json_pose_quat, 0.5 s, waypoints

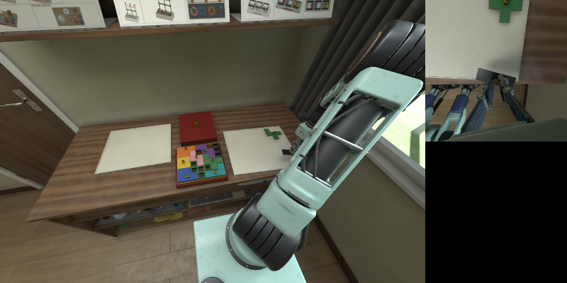R 361 -387 132, 1 -1 -100, 27 -96 1, 14. Base. Camera -5 121 734, 63 -11 -77, -18 -98 0
{"arm": {"position": [0.361, -0.387, 0.132], "rotation": [0.005, 0.991, 0.136, 0.006], "gripper": 0.014}, "base": [0.000, 0.000, 0.000]}

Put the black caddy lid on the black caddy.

{"arm": {"position": [0.415, -0.216, 0.136], "rotation": [0.002, 0.989, -0.149, 0.004], "gripper": 0.000}}
